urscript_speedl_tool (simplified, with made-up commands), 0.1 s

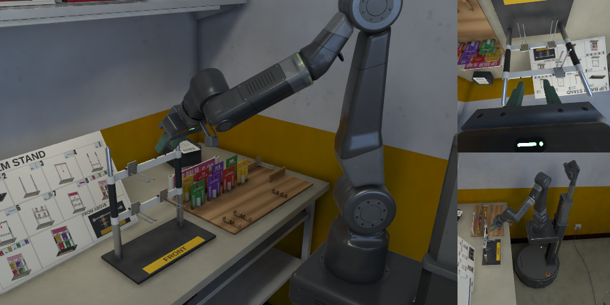R -151 405 1016, -51 76 41, -65 -3 -76, 40. Base. Camera 708, 0 38 92, 100 -1 0

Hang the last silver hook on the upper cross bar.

speedl(in_tool([0.006, -0.236, 0.033, -0.04, 0.18, 0.03]), a=5)
rq_move(163)
set_base([0.000, 0.000, 0.00])
